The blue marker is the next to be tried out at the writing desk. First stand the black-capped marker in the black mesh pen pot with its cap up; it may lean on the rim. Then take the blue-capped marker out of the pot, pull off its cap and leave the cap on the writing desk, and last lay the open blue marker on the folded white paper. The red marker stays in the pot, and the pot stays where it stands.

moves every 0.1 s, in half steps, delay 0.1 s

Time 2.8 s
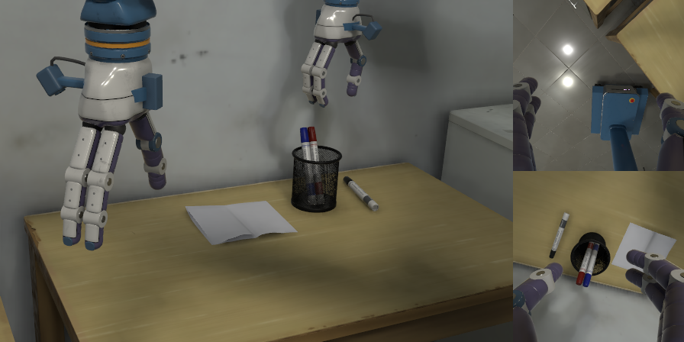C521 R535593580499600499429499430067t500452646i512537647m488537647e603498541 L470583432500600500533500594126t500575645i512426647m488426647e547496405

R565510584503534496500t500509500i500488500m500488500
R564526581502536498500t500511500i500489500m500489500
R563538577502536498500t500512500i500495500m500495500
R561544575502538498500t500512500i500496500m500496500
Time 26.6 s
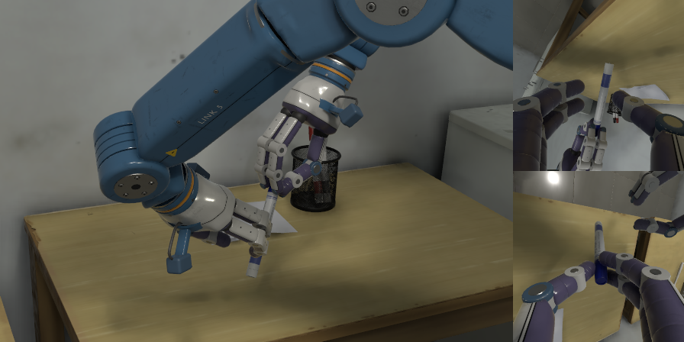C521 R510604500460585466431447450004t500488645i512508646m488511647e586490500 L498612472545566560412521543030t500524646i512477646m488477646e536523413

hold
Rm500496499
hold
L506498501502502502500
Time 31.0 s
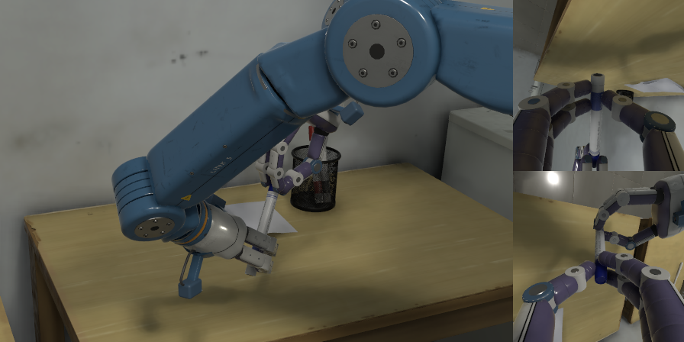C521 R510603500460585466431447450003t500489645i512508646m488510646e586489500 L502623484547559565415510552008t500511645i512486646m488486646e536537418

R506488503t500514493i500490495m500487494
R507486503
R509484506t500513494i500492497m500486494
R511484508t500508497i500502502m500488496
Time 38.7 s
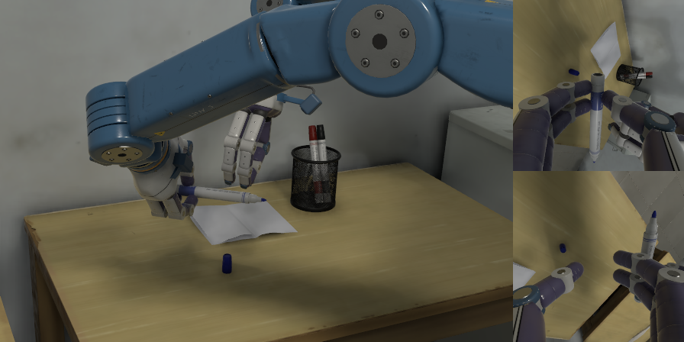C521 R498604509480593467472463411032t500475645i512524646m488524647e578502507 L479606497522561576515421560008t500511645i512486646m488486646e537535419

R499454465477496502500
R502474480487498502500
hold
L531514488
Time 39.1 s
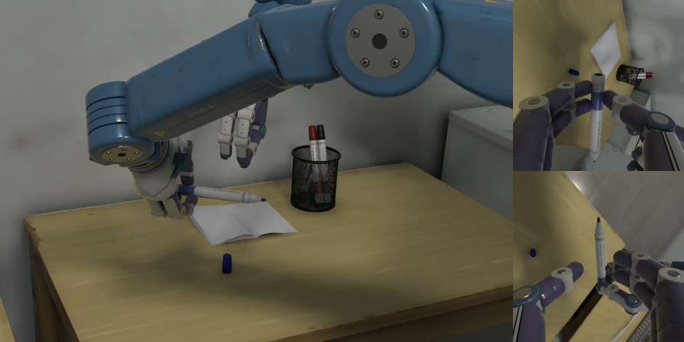C521 R497594502480586453475450417032t500475645i512524646m488524647e579500507 L479606497522561576515421560008t500512645i512486646m488486646e537535419

hold
hold
R504510491
R503524482t500503499i500497499m500497499
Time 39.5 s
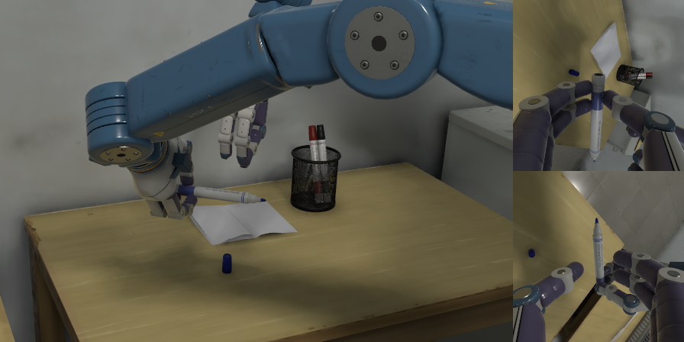C521 R497594502480586453475449417032t500475645i512524646m488524647e579500507 L479606497522562576515421560008t500512645i512486646m488486646e537535419

R501532476500500502500t500503500i500497500m500498500
R499536475t500505499i500496499m500496499
R498530479t500509497i500493498m500492498
R499522484t500501500i500499500m500498500
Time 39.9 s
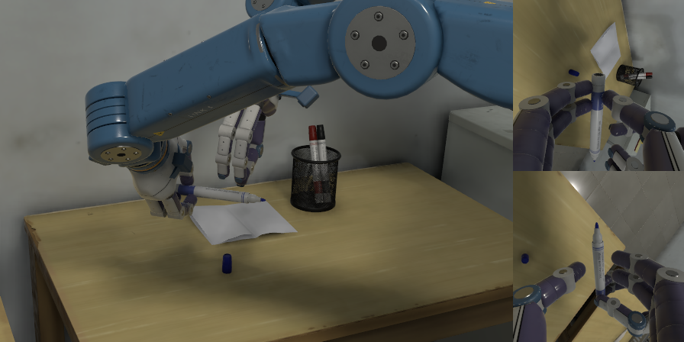C521 R496601498480586453476449417027t500478645i512522646m488522646e577504505 L479606497522561576515421560008t500512645i512486646m488486646e537535419

R503516486t500505499i500496499m500495499
R502510488t500495503i500503502m500504502
Rt500496502
Rm500504501
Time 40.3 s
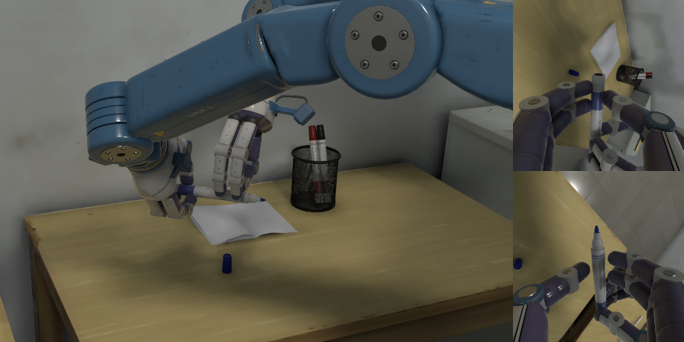C521 R495605495480586453476449417019t500482644i512518645m488517645e575507503 L479606497522561576515421560008t500512645i512486646m488486646e537535419

hold
hold
Rt500505500i500495500m500495500
hold
Rt500505500i500495500
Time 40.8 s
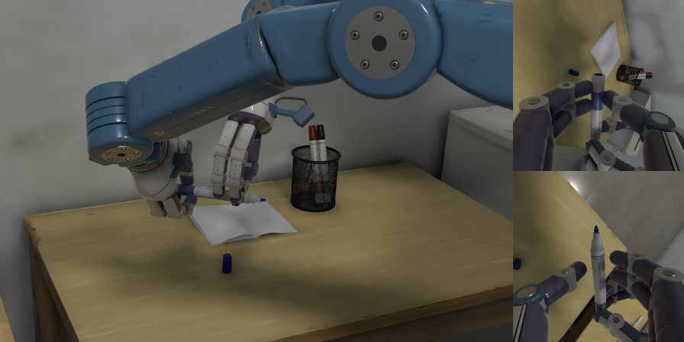C521 R495606495480586453476449417023t500480646i512519647m488520647e575507503 L479606497522561576515421560008t500512645i512486646m488486646e537535419

Rt500505500i500495500m500495500 Lt500483492i500514494m500514494
Rt500505500i500495500m500495500
Rt500505500i500495500m500495500
Rt500501500i500497500m500495500
Rt500504499i500497499m500498499
Rt500507497i500495498m500496498
Rt500509496i500494497m500495497
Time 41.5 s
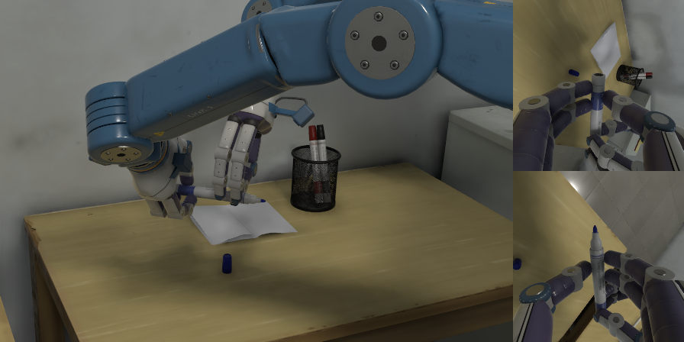C521 R495606495480586453476449417011t500485646i512513647m488513647e575507503 L479606497522561576515421560008t500512645i512486646m488486646e537535419

hold
Rt500509497i500493498m500493498
Ri500493498
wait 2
Lt500487494i500511496m500511496
Lt500495498i500504499m500504499
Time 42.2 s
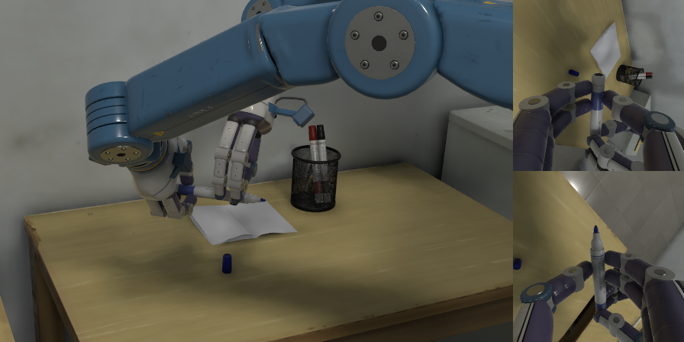C521 R495606495480586453476449417010t500486646i512513647m488513647e575507503 L479606497522561576515421560008t500512645i512486646m488486646e537535419

Lt500501500i500499500m500499500
Lt500503500i500497500m500497500
Lt500505500i500495500m500495500
Lt500511500i500491500m500491500
Lt500509500i500493500m500493500
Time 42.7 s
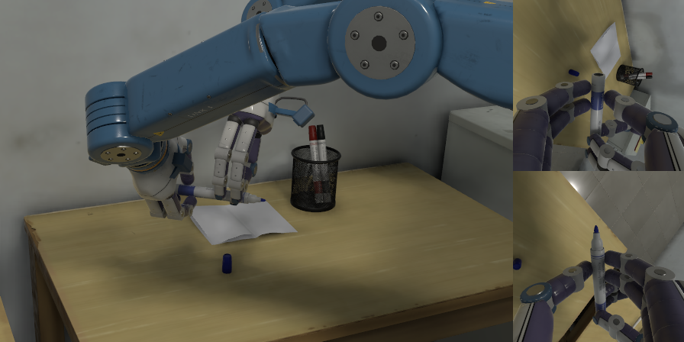C521 R495606495480586453476449417010t500486646i512513647m488513647e575507503 L479606497522561576515421560014t500515646i512484646m488484646e537535419

Lt500506499i500497500m500497500
Lt500501499
hold
Lt500500501
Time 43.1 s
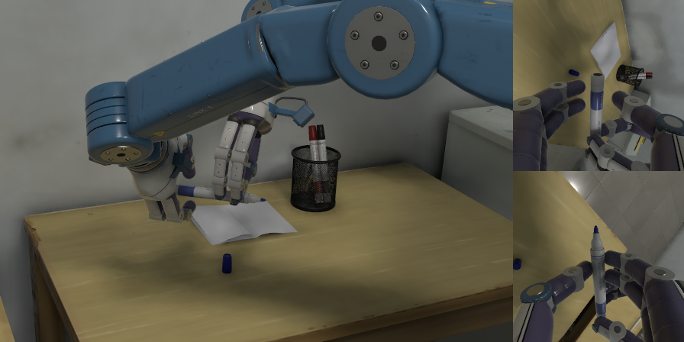C521 R495606495480586453476449417010t500486646i512513647m488513647e575507503 L479606497522561576515421560028t500523645i512478646m488478646e537535419

Lt500500501
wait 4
L531512488
hold
hold
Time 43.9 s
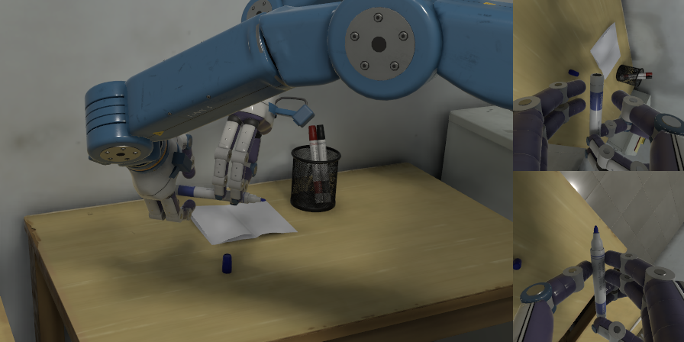C521 R495606495480586453476449417010t500486646i512513647m488513647e575507503 L478606497522561576515421560028t500523646i512478646m488478646e537536419

R506500499 L528500471
R508502502 L521486455
R510502512 L516468440
R514504525500502500500 L513462431
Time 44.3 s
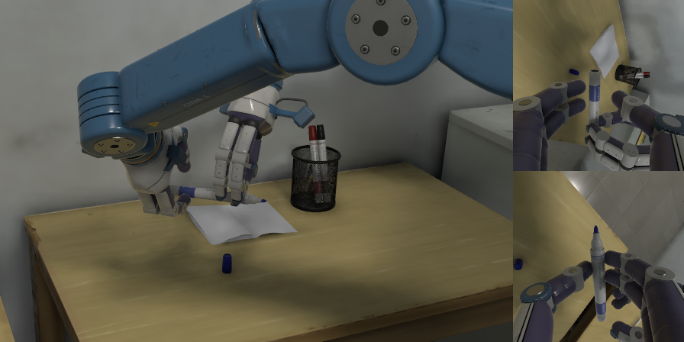C521 R495606496480586453476449417010t500486646i512513647m488513647e575507504 L477602493522561576516421559028t500523646i512478646m488478646e536532418

R515512550505510497500 L514464439499500494500
R513520570509520494500 L521480455
R510524575511528494500 L523496474
R508528573512532492500
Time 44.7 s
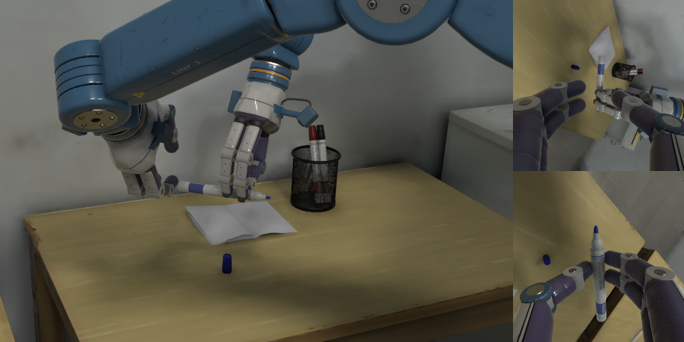C521 R497610508478588459466453418010t500486646i512513647m488513647e576508510 L474591483521561576516421559028t500523646i512478646m488478646e536522412

R507530573514532490500
R507528573514530490500
R507528573514532490500
R507530573514532490500
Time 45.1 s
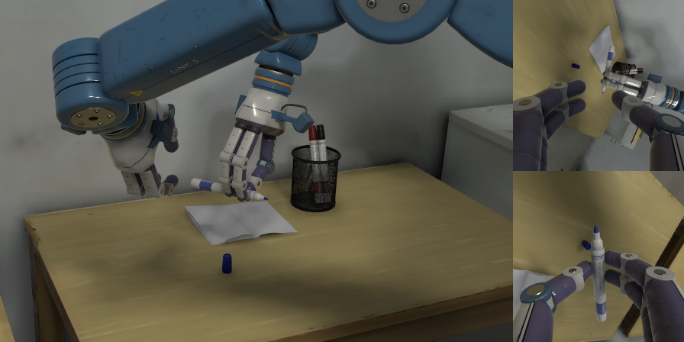C521 R498617525477593472444464425010t500486646i512513647m488513647e577511517 L474592483522561576515421559028t500523646i512478646m488478646e536522411

R507528573514532490500
R507528571514532490500
R507530573516532491500
R509530571516532491500
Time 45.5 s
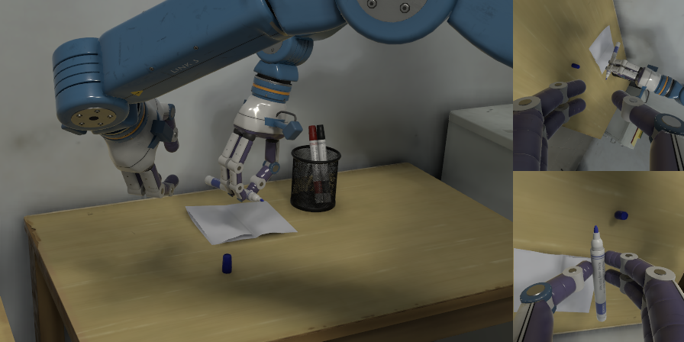C521 R498624541479597486425475438010t500486646i512513647m488513647e576518522 L474592483522561576515421559028t500523646i512478646m488478646e536522411

R515534570514532490500
R521540563512530488500
R522552545510524490500
R523562527508516491500
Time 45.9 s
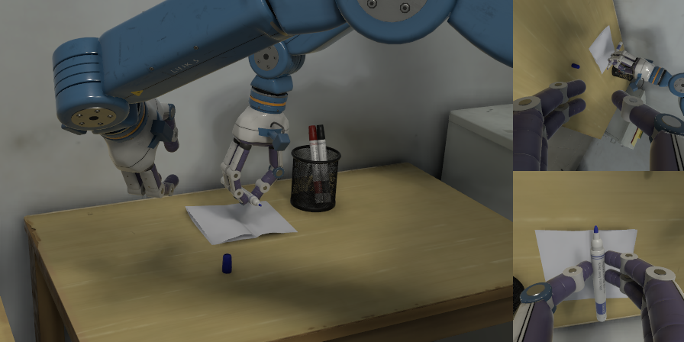C521 R500632557485599500412487455010t500486646i512513647m488513647e575528526 L474592483522561576516421559028t500523646i512478646m488478646e536522411

R525564507503508494500
R526560493
R527540487
R529524485499500496500
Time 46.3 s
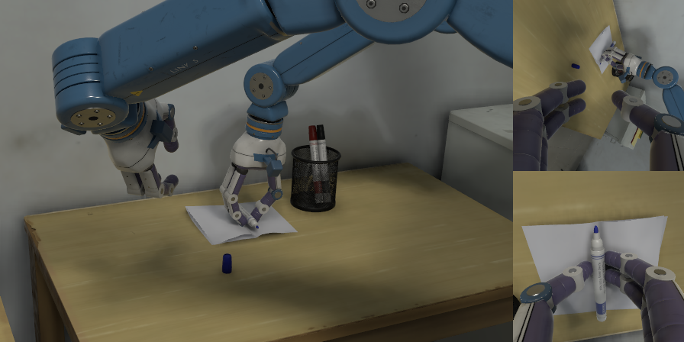C521 R500644560487599503409489460010t500486646i512513647m488513647e574542527 L474592483522561576515421559028t500523646i512478646m488478646e536522411

R531516486
hold
hold
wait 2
L524514492
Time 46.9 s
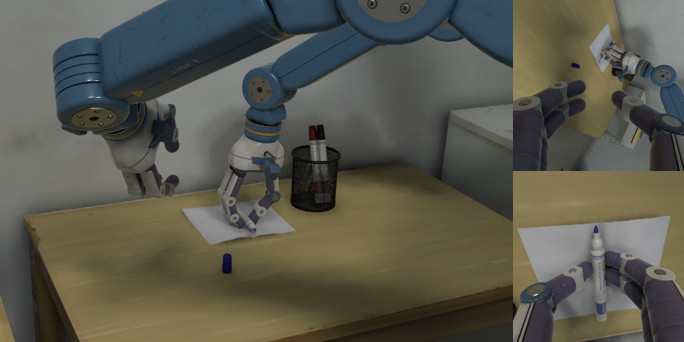C521 R499644561486599504409489459010t500486646i512513647m488513647e574544526 L474592483522561576515421559028t500523646i512478646m488478646e536522411

hold
L522514492
hold
hold
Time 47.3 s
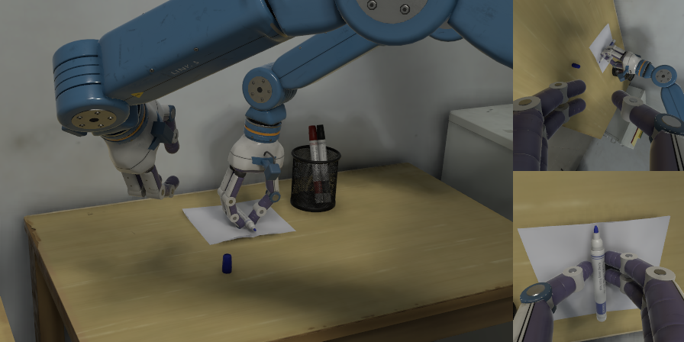C521 R499644561486599504409489459010t500486646i512513647m488513647e574544526 L474592483522561576515421559028t500523646i512478646m488478646e536522411

hold
Rt500507497i500494498m500494498
Rt500502498i500499498m500499498
Rt500496499i500504499m500504499
Rt500494500i500506500m500506500
R538514483t500493500i500506500m500506500
